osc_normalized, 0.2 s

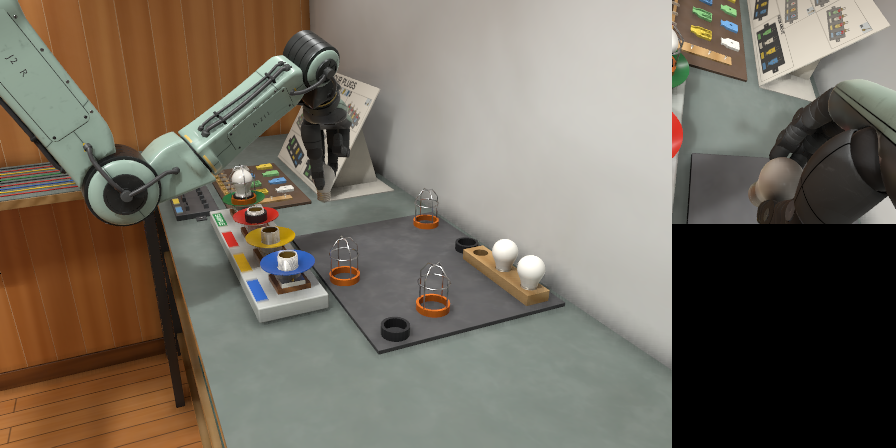R 567 273 166, 2 0 -100, 36 93 0, 36, tips 19 27 148, 31 82 150, 8 83 150, -14 52 68. Base. Camera 419 -762 512, 15 91 -39, 98 -17 -3

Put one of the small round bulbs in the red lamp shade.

[-0.217, 0.095, 0.055, 0.000, 0.004, 0.370, 0.64, 0.000, 0.000, 0.000, 0.000, 0.000, 0.000, 0.000, 0.000, 0.000, 0.000, 0.000, 0.000, 0.000, 0.000, 0.000]
